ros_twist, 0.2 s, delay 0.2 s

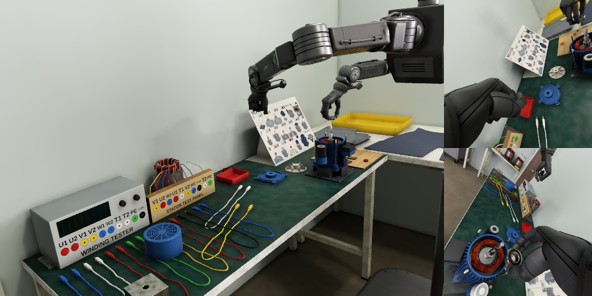R 421 -55 253, 0 0 -100, 45 89 0, 28, tips 13 19 104, 21 59 105, 6 59 105, -8 34 48, -18 34 44. L 508 321 322, 0 1 -100, -75 66 0, 0, tips 29 -54 86, 18 -35 54, 5 -34 53, -9 -32 50, -18 -31 46. Base. Camera -338 1377 627, 68 -67 -29, -72 -69 -8

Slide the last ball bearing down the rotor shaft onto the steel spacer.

right_twist: {linear: {x: -0.007, y: 0.012, z: -0.029}, angular: {x: -0.01, y: -0.01, z: 0.04}}
right_gripper: {position: 0.013}
right_thumb: {thumb_x: 0.000, thumb_y: 0.000, thumb_z: 0.000}
right_index: {index_x: 0.000, index_y: 0.000, index_z: 0.000}
right_middle: {middle_x: 0.000, middle_y: 0.000, middle_z: 0.000}
right_ring: {ring_x: 0.000, ring_y: 0.000, ring_z: 0.000}
right_little: {little_x: 0.000, little_y: 0.000, little_z: 0.000}
left_twist: {linear: {x: 0.000, y: 0.000, z: 0.000}, angular: {x: 0.00, y: 0.00, z: 0.00}}
left_gripper: {position: 0.000}
left_thumb: {thumb_x: 0.000, thumb_y: 0.000, thumb_z: 0.000}
left_index: {index_x: 0.000, index_y: 0.000, index_z: 0.000}
left_middle: {middle_x: 0.000, middle_y: 0.000, middle_z: 0.000}
left_ring: {ring_x: 0.000, ring_y: 0.000, ring_z: 0.000}
left_little: {little_x: 0.000, little_y: 0.000, little_z: 0.000}
cmd_vel: {linear: {x: 0.000, y: 0.000}, angular: {z: 0.00}}
